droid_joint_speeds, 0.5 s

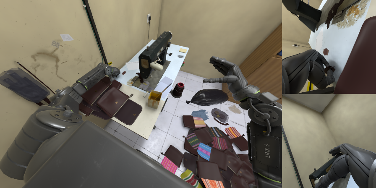R joints 26 31 -16 122 -104 35 -136, 500 -57 1102, 5 99 -13, 90 1 43, 81, tips 13 -10 103, 18 89 104, 3 90 105, -11 90 102, -24 88 86. L joints 25 55 -22 70 51 -42 -28, 573 532 765, 13 40 -91, -95 31 0, 0, tips 15 -31 90, 16 -44 91, 6 -36 58, -8 -34 52, -18 -33 47. Torso joints 667. Camera 119 37 1330, 54 29 -79, 47 -88 0

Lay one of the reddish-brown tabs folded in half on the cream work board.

[0.00, 0.00, 0.00, 0.00, 0.00, 0.00, 0.00, 0.00, 0.000, 0.000, 0.000, 0.000, 0.000, 0.000, 0.000, 0.000, 0.000, 0.000, 0.000, 0.000, 0.000, 0.000, 0.000, 0.01, 0.01, 0.00, 0.02, 0.00, -0.02, 0.01, 1.00, 0.000, 0.000, 0.000, 0.000, 0.000, 0.000, 0.000, 0.000, 0.004, 0.000, 0.000, 0.004, 0.002, 0.002, 0.004, 0.000]
